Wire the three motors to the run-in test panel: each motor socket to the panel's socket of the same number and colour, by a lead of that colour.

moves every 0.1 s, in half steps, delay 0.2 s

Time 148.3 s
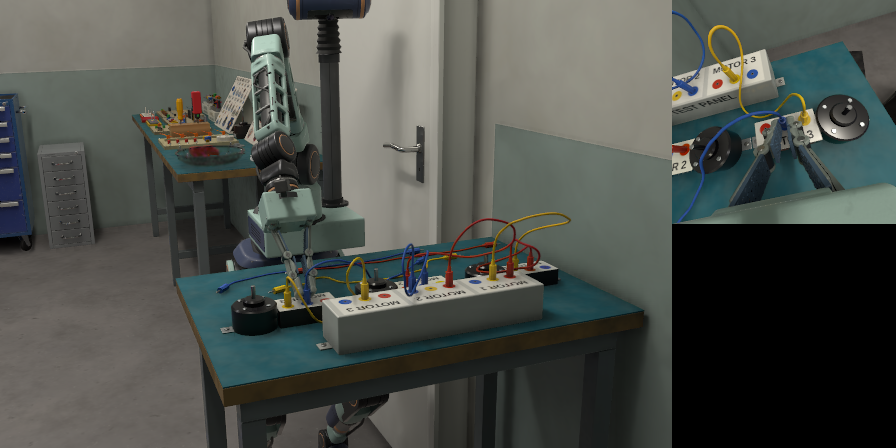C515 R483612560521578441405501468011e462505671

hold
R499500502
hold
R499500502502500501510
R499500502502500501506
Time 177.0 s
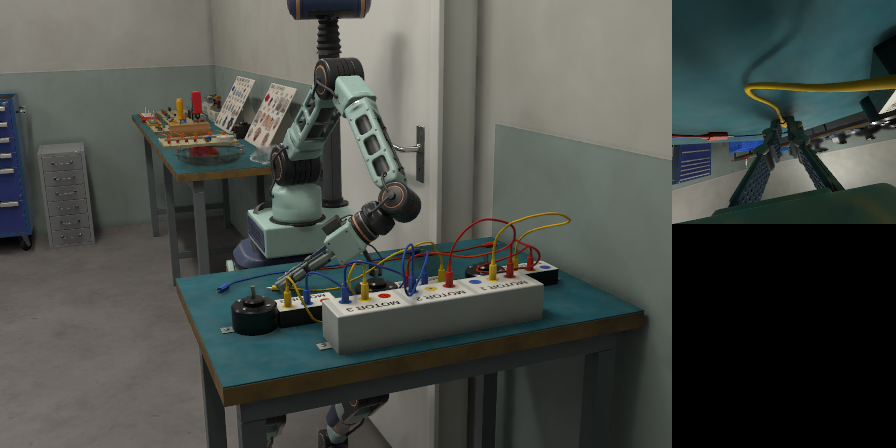C515 R473623595420559512486501401012e501526650

R509456492492506485500
R511440491488510479500
R516432488485514474500
R521432486484514472500
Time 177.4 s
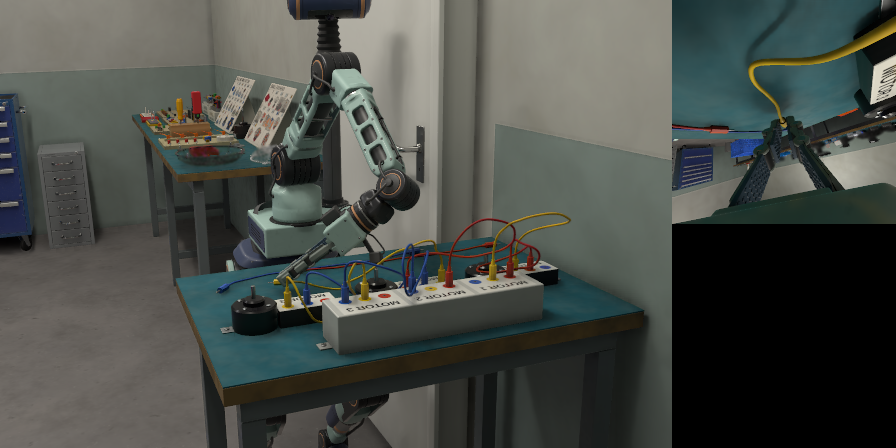C515 R474616594425566511483497402012e497519655

R525434481482514471500
R529436480482514471500
R532444477482514471500
R538448472482514471500
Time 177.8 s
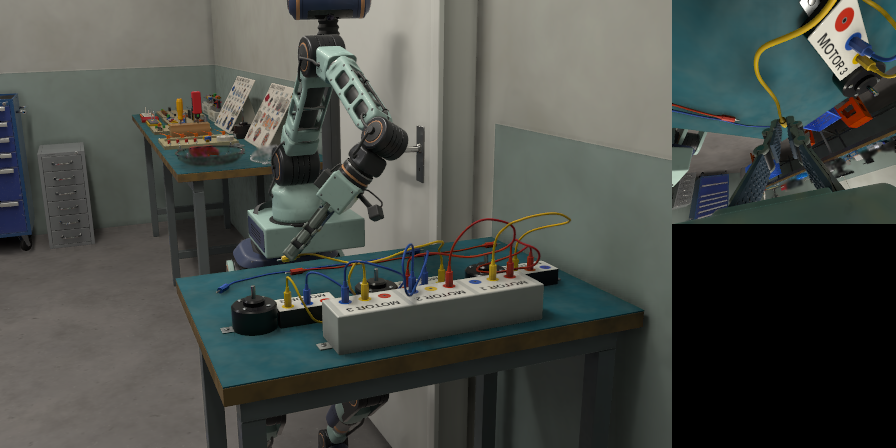C515 R479603591440579509473490404012e492513661

R543454469482514471500
R546460466482514471500
R549468465482514471500
R553474464482514471500
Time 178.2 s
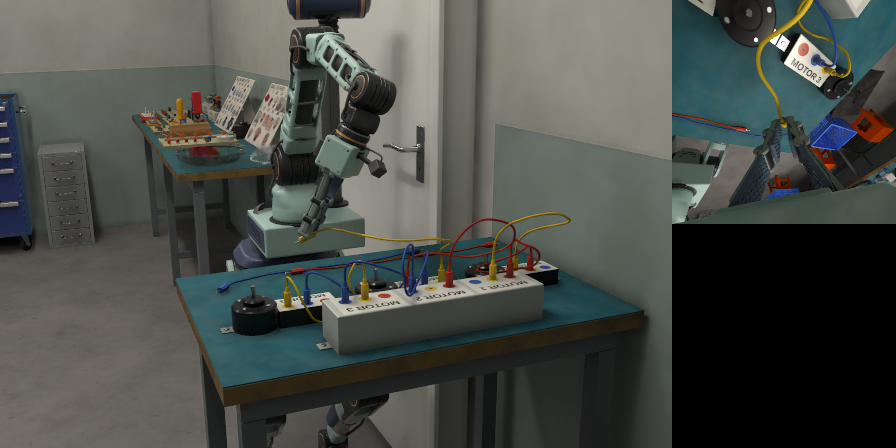C515 R487591585459591503460485410012e487509665

R554480462480512471500
R554484460480512471500
R556490461482514471500
R559496460482514469500
